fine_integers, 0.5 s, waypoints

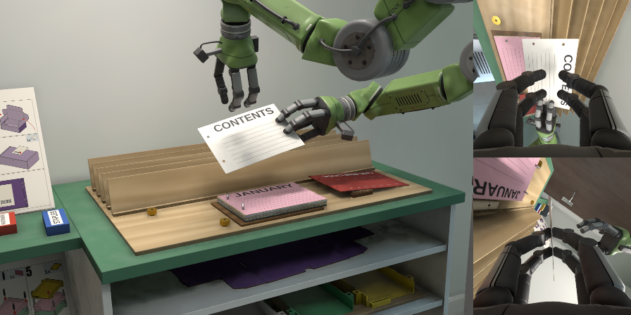R 457 159 991, -1 99 -14, -56 11 82, 0, tips 18 -5 145, 18 5 146, -18 6 145, -18 -5 146. L 439 288 1066, 33 -13 -94, 95 5 32, 18, tips 18 17 146, 18 -17 146, -18 -17 146, -18 17 146. Base. Camera -649 799 1257, 88 -41 -25, -43 -90 -3
45717,15881,99051,-6243,20319,17658,0,1799,-508,14480,1842,483,14555,-1842,558,14542,-1842,-453,14560,43941,28752,106646,19511,20140,1927,1825,1820,1700,14629,1842,-1725,14632,-1842,-1656,14608,-1842,1678,14604,0,0,0

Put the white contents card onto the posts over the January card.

42022,13660,94218,-2165,22800,19758,0,1813,2339,12426,1842,-3774,11024,-1842,-3684,11014,-1842,3739,11065,43898,28734,106657,19514,20136,1925,1838,1820,1710,14628,1842,-1738,14627,-1842,-1669,14604,-1842,1733,14596,2,2,1
